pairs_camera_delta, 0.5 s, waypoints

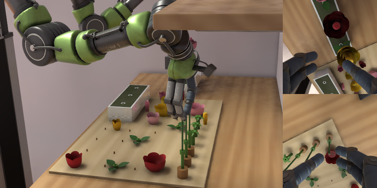R 101 42 974, 4 95 32, -58 28 -77, 20, tips 0 -19 146, 12 18 147, -12 18 147. L 136 -252 1652, 4 94 33, 69 21 -69, 43, tips 0 31 145, 12 -30 146, -12 -30 146. Base. Camera 546, -4 -95 -32

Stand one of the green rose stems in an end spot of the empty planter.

R: position x=+5 y=+98 z=+38 rotation rx=+0.5 ry=+0.0 rz=-0.2 grip=+1 thumb thumb_x=+0 thumb_y=+0 thumb_z=+0 index index_x=+0 index_y=-1 index_z=-1 middle middle_x=+0 middle_y=-1 middle_z=-1 | L: position x=+0 y=+0 z=+0 grip=+1 thumb thumb_x=+0 thumb_y=-1 thumb_z=+1 index index_x=+0 index_y=+0 index_z=+1 middle middle_x=+0 middle_y=+0 middle_z=+1 | base forward=+0 left=+0 turn_left=+0.0
